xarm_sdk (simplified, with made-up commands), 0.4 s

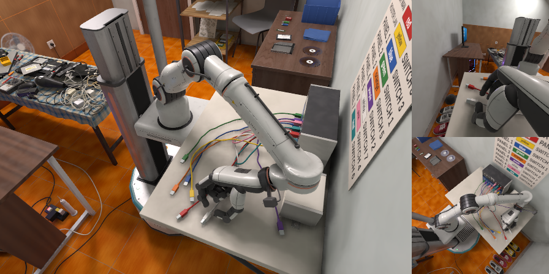R 413 -434 22, -31 -44 -84, -93 33 17, 9, tips 24 44 155, 25 88 157, 9 61 104, -14 57 93, -30 55 84. Base. Camera 557 -735 698, -29 62 -73, 93 37 -5
arm.set_servo_cartesian([413.4, -434.4, 21.7, 168.4, -30.9, -103.6])
arm.set_gripper_position(56)
arm.move_thumb(24.5, 44.5, 154.7)
arm.move_index(24.9, 88.5, 156.8)
arm.move_middle(9.1, 61.1, 103.9)
arm.move_ring(-13.6, 56.6, 92.8)
arm.move_little(-30.0, 55.0, 83.6)
base.move(0.0, 0.0, 0.0)

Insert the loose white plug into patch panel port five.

arm.set_servo_cartesian([413.6, -440.9, 18.7, 168.3, -30.9, -106.0])
arm.set_gripper_position(39)
arm.move_thumb(24.7, 47.0, 153.7)
arm.move_index(25.0, 85.5, 155.9)
arm.move_middle(8.5, 61.9, 102.1)
arm.move_ring(-14.6, 57.5, 91.2)
arm.move_little(-29.4, 55.9, 82.3)
base.move(0.0, -0.1, 0.0)
